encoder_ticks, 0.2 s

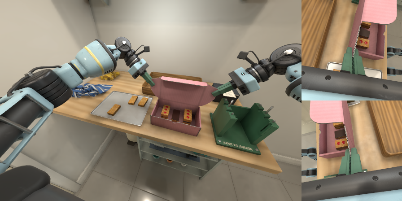R joints 122 32 -71 62 -61 83 -58, 649 -139 152, -2 70 -72, 100 1 -2, 1. L joints 124 31 -76 58 -57 83 -61, 655 146 148, -3 -70 -71, -100 0 4, 2. Torso joints 311. Base. Head 17 39. Camera 226 25 402, 74 22 -63, 29 -96 0
3432,2409,1239,2759,1350,2991,1388,1,3459,2403,1180,2712,1404,2990,1356,2,311,0,0,2048,2239,2495

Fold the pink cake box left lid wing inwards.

3432,2411,1240,2762,1349,2988,1386,0,3458,2404,1180,2713,1406,2989,1363,0,311,0,0,2048,2239,2495
